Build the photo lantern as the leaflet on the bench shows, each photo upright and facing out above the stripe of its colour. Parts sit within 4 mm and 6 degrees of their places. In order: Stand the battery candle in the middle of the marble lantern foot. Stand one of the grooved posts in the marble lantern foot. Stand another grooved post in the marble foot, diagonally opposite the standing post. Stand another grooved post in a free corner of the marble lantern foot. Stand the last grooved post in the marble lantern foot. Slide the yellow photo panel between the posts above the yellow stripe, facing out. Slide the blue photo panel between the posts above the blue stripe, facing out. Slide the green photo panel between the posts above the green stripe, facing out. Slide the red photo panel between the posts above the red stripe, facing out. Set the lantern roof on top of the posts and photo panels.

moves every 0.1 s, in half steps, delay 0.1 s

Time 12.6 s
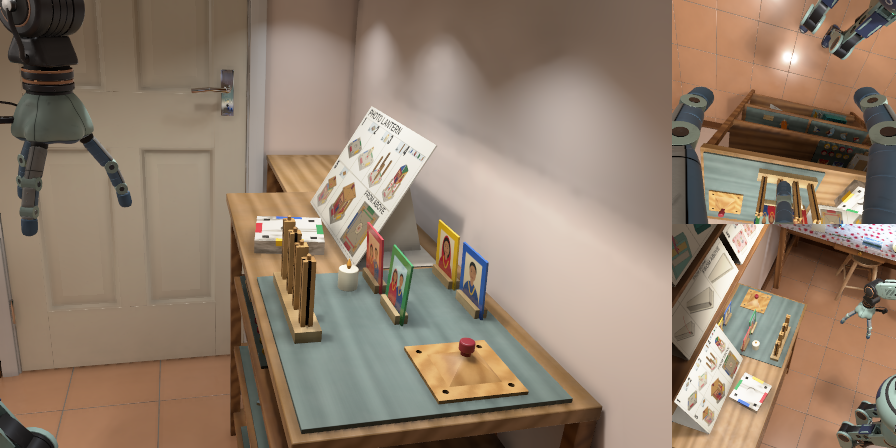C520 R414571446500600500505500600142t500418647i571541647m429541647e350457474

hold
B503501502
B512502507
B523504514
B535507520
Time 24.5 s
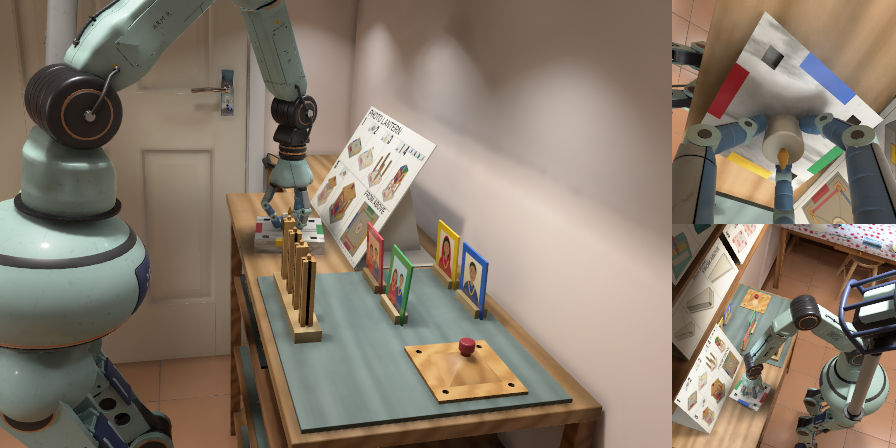C520 R485621572500600500598500521041t500471646i524514646m476514646e454484540

Rt500497500i504502500m496503500
hold
hold
hold
R500488500
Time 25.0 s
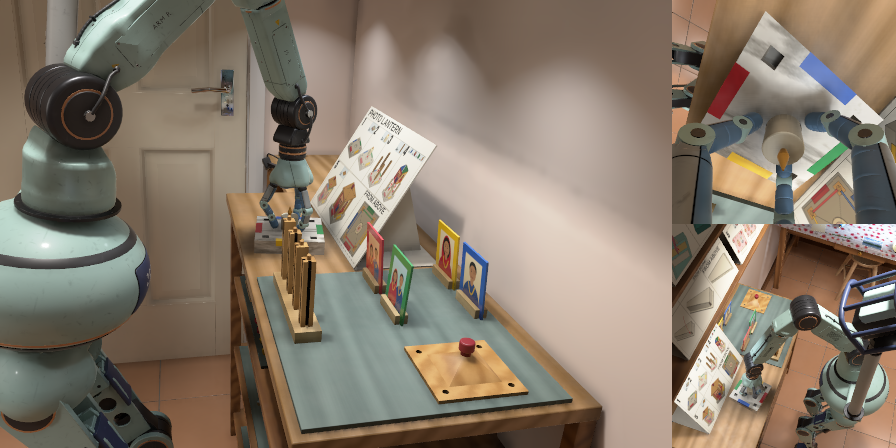C520 R485621572500600500598500521049t500467646i528516646m472516646e454484540

R500474500
R499458498500502500500t500503500i495497499m505497499
R500446496500506500500i498499500m502499500
R499434484500516500500t500504499i494497498m506496498
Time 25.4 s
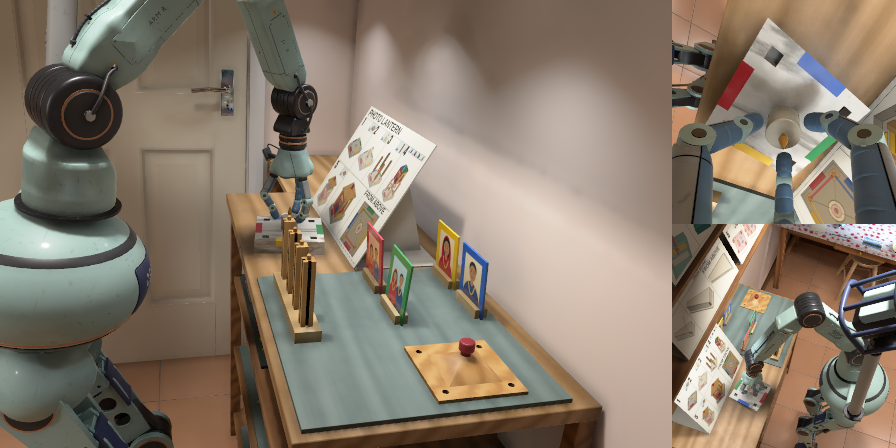C520 R485612572500600500598500519043t500470646i525514646m474515646e450479536

R501426468500532500500t500502501i499500501m501499501
R502432451500548500500t500504499i495497499m505497499
R502446435498560501500t500502501i500500501m500500501
R499458420499566503500t500504499i496497499m504497499
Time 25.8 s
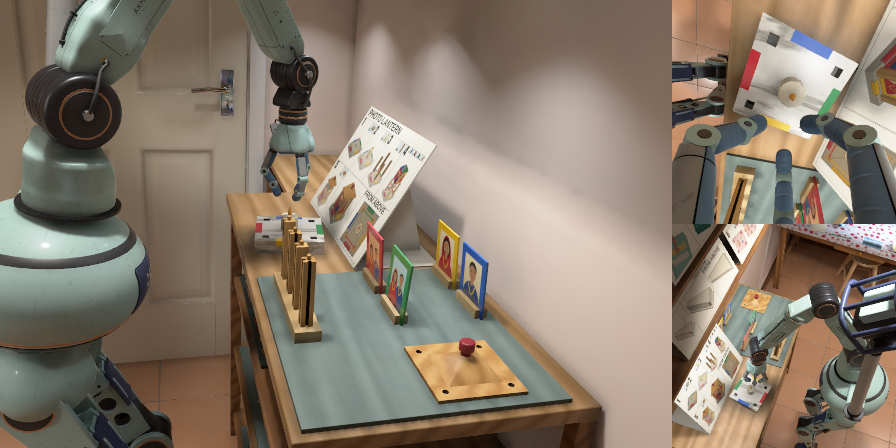C520 R485598561501600500599500486036t500473646i522513646m478513646e442469525

R497464409498568501500t500501501i500500501m500500501
R495468406498564501500t500503499i496497499m504498499
R494472404500560500500t500499501i501501501m499501501
R496478403498560501500
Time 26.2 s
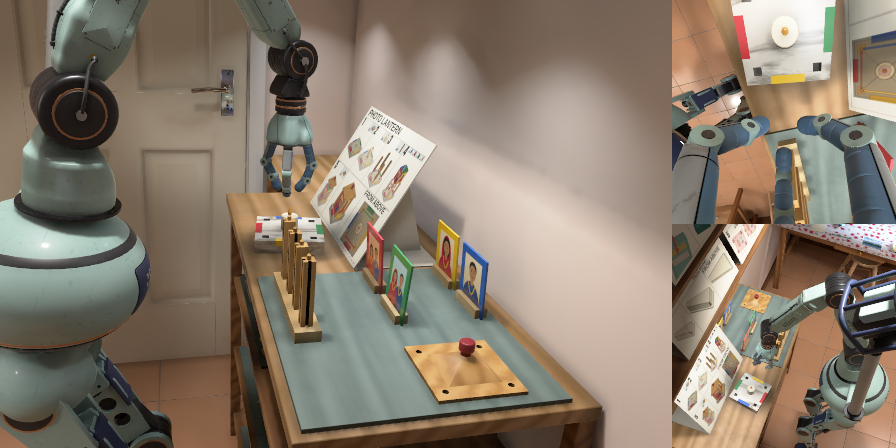C520 R484591541500600501580501440031t500476646i520511646m480512646e434463513

R499482404498562501500
R505490407497560499500
R511498413497556499500
R512506426498548501500
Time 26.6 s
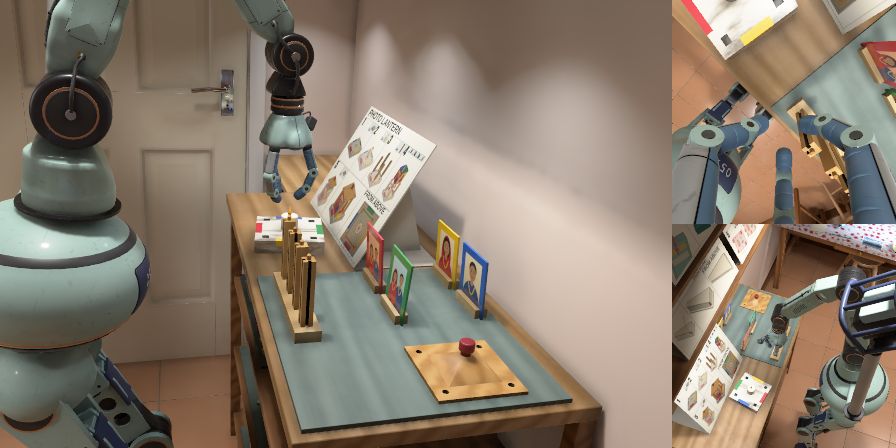C520 R485588520500600501545501411035t500474647i522513647m478513647e430460506

R513510442498538501500
R512508459497526499500
R509506473497516499500
R504504488
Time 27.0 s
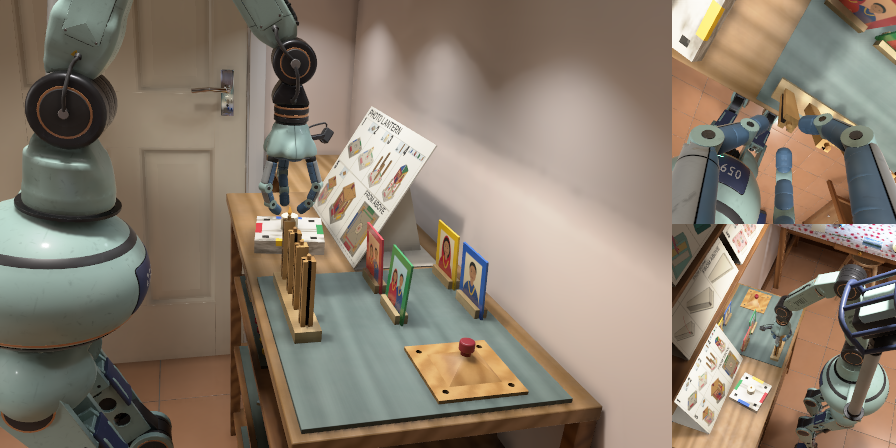C520 R487590511500600500525500403035t500474647i522513647m478513647e432461504

hold
hold
R504506502500502500500
R505514504
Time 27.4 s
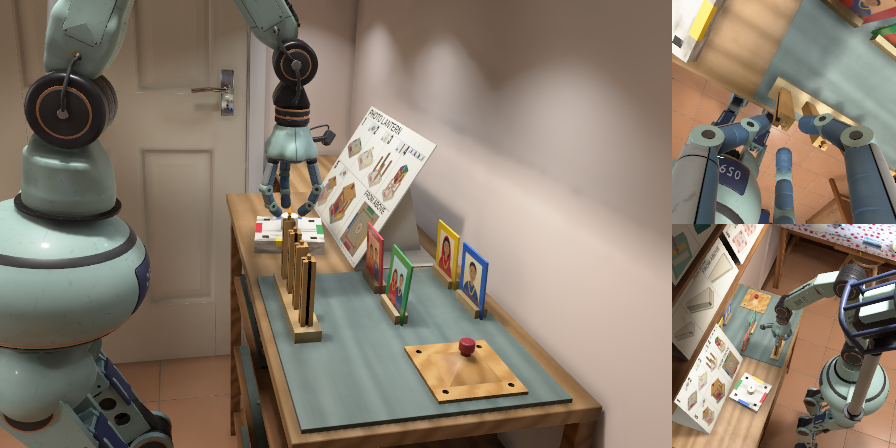C520 R488590510500600500524500403035t500474647i522513647m478513647e433461504

R504524502
R500532500
R498534501
R500532500
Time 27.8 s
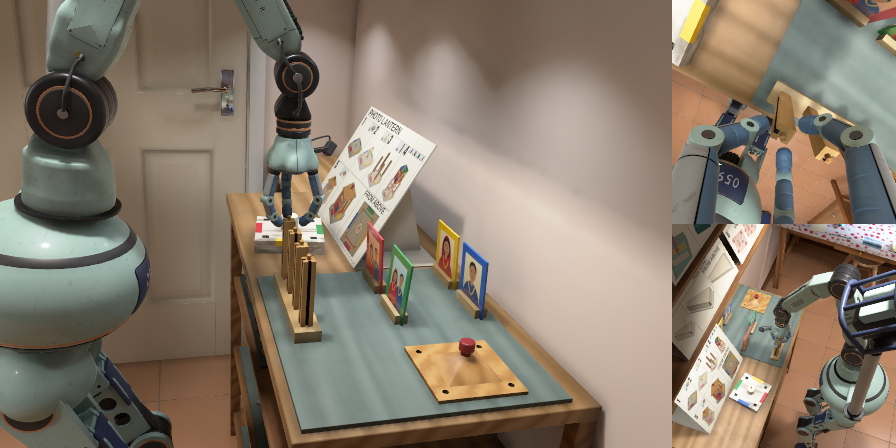C520 R488597511500600500524500403035t500474647i522513647m478513647e439463505

R500522500
R500510500
R500504500
hold
